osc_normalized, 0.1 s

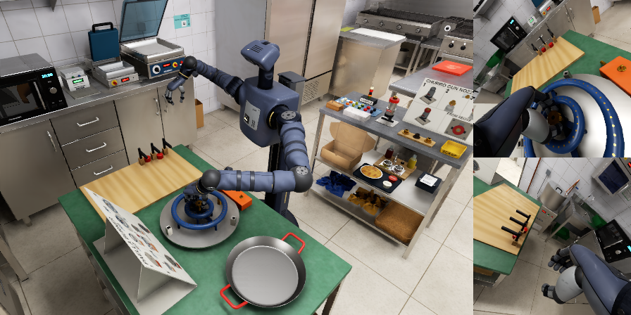R 362 -387 1097, 0 0 -100, 100 0 0, 36, tips 15 22 124, 21 72 125, 4 73 126, -13 73 122, -28 75 110. L 532 264 957, 0 1 -100, -26 97 1, 22, tips 17 -27 124, 24 -64 125, 6 -65 125, -10 -40 61, -21 -40 55. Base. Camera 854 1086 1819, -42 -69 -59, -86 51 2

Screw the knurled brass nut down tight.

[0.000, 0.000, 0.000, 0.000, 0.000, 0.000, 0.25, 0.000, 0.000, 0.000, 0.000, 0.000, 0.000, 0.000, 0.000, 0.000, 0.000, 0.000, 0.000, 0.000, 0.000, 0.000, 0.000, 0.000, 0.000, 0.000, 0.000, 0.000, 0.53, 0.003, 0.015, 0.001, 0.000, -0.013, 0.000, -0.001, -0.018, 0.000, 0.000, 0.000, 0.000, 0.000, 0.000, 0.000, 0.000, 0.000, 0.000]
